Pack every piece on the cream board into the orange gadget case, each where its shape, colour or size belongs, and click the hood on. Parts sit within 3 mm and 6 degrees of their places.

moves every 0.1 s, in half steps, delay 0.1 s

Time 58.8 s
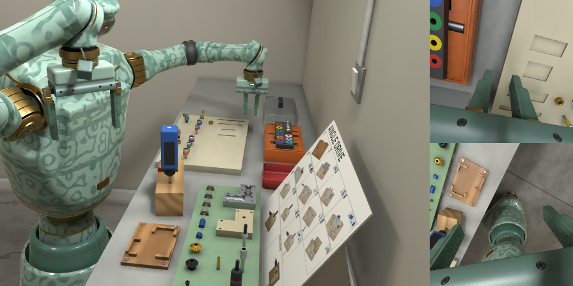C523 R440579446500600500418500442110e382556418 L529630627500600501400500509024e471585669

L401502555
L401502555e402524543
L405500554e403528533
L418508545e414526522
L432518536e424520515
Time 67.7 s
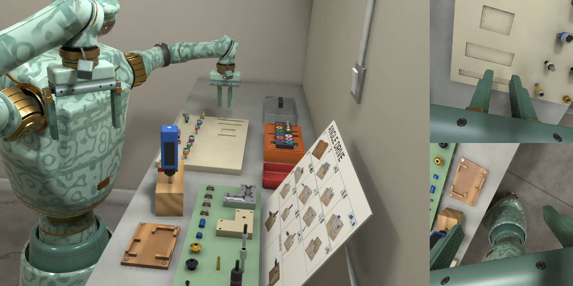C523 R440579446500600500418500442110e382556418 L505630647501600500400501509023e442592679

L391504548e385518506
L395502549e382518497
L397502547e383504487
L408508542e395502480
L425516533e418512476
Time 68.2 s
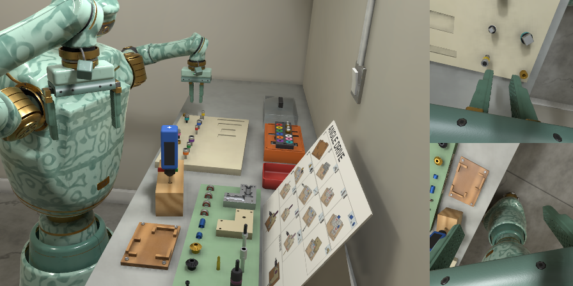C523 R440579446500600500418500442110e382556418 L481631658501600501400500509023e417595678

L450524524e442522481
L473528514e473524486
L489522505
L498514502
L500506500
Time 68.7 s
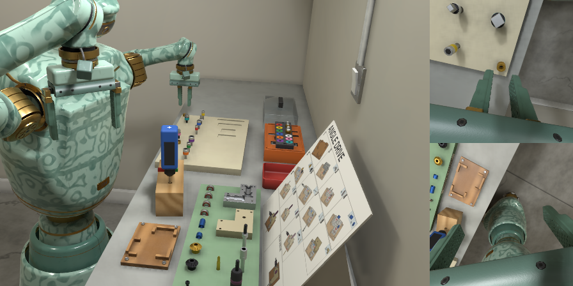C523 R440579446500600500418500442110e382556418 L472637662500600501400500509023e403601674

L498502500
hold
hold
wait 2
L500510500
L500522500500500502500
